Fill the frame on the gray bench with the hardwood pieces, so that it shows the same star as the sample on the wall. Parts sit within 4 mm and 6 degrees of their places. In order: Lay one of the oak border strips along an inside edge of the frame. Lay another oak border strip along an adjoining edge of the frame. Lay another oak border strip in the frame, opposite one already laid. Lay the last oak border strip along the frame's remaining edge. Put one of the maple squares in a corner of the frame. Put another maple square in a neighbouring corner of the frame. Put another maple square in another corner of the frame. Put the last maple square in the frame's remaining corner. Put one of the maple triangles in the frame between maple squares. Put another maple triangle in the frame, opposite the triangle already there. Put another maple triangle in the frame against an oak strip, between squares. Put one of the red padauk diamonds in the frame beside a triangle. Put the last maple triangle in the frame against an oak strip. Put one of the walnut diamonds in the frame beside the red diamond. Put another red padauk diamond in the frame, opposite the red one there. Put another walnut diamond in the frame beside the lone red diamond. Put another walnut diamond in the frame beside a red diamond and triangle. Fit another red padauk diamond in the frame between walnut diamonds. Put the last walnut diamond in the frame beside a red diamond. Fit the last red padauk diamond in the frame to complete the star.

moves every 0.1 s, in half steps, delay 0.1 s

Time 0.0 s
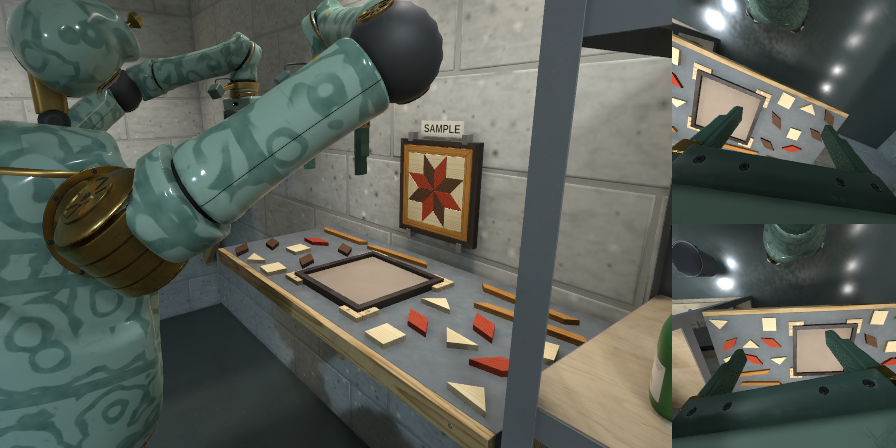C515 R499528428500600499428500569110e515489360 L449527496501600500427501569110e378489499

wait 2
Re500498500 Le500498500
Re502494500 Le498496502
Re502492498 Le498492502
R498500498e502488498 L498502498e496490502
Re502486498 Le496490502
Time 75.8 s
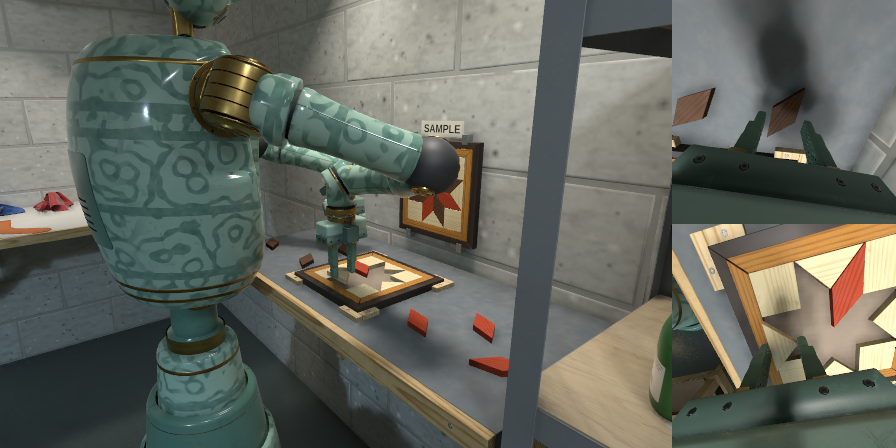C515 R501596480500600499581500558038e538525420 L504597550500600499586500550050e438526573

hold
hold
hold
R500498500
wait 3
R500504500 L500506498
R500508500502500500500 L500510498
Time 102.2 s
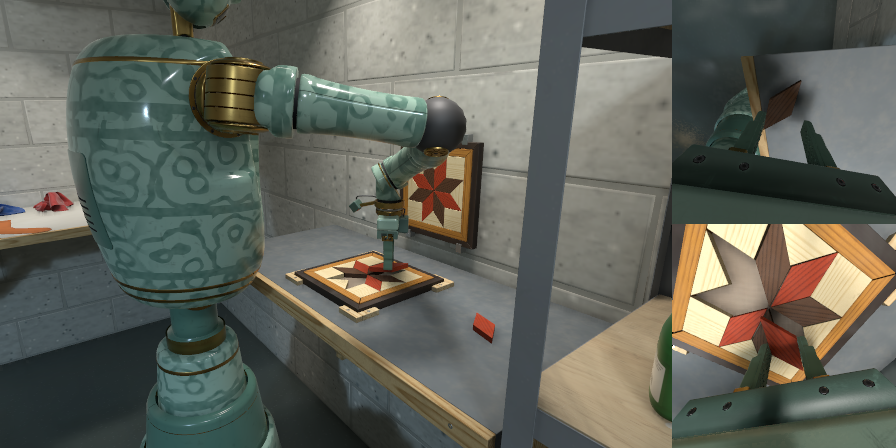C515 R529596492499600499518501598038e541510426 L427596554500600500595500532050e372513588

L496506502
R500502500
hold
hold
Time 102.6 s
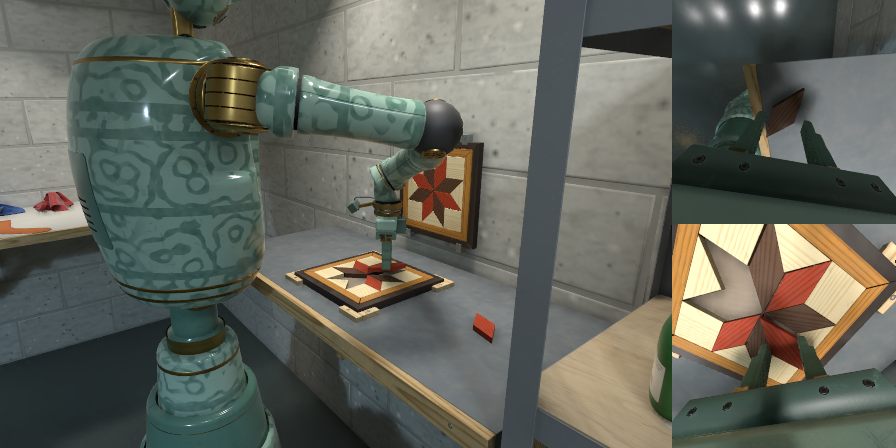C515 R529596493500600500517501599038e541511429 L426598554500600500595500531050e369512587

hold
L500500500502502500500
hold
L498500500500500500500
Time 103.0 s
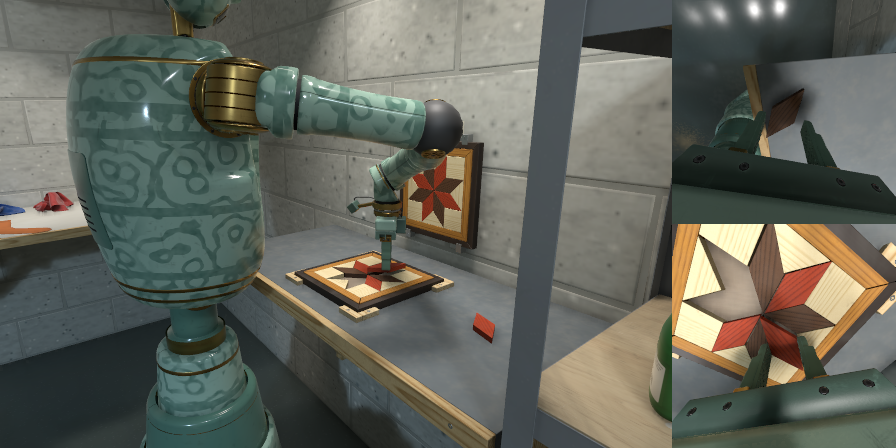C515 R529596493500600500517500599038e541511429 L426598554500600501595500531050e370513587

hold
L500498500
L500500498
R500504500 L498506498
R498506500 L498510500
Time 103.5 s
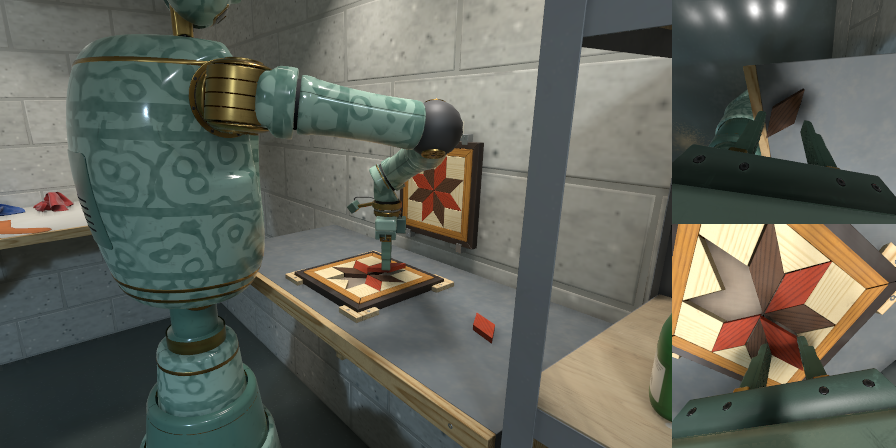C515 R529596493500600500517500599038e541511429 L426598555500600501595500531050e369513587

R498506500 L498508500
R500504500
R500506498 L500508498
R500508498 L500514500
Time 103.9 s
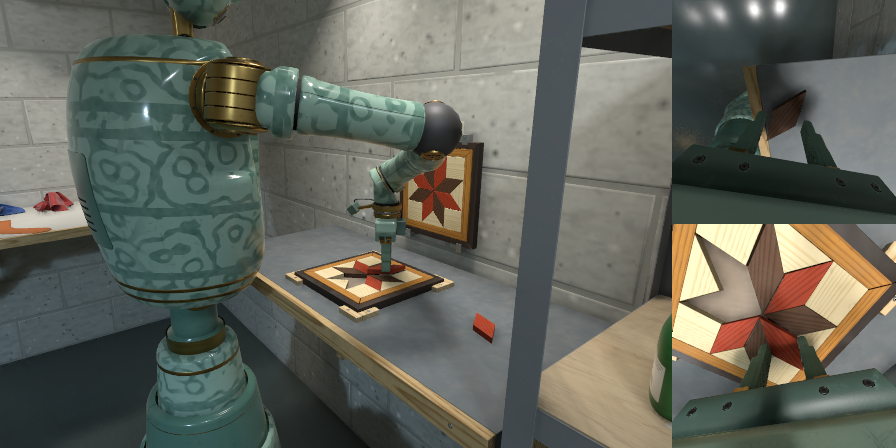C515 R529598494500600500517501599038e541511429 L426599555500600501595500531050e370513587

R500510500 L500514500
R500510500 L500510500
R500506500 L500506498
L498504498
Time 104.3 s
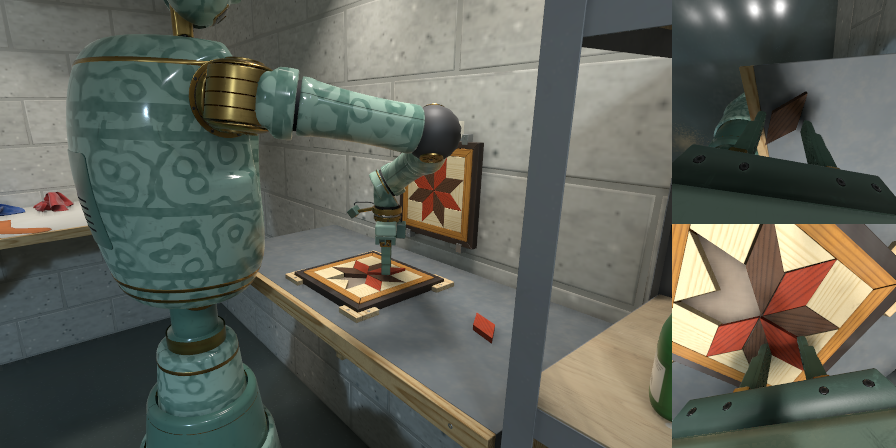C515 R529600493500600500517500599038e540513430 L426602555500600501595500531050e371514587

L498502500
R498500500
L500500500
R500500500500500500504 L500500500500500500486
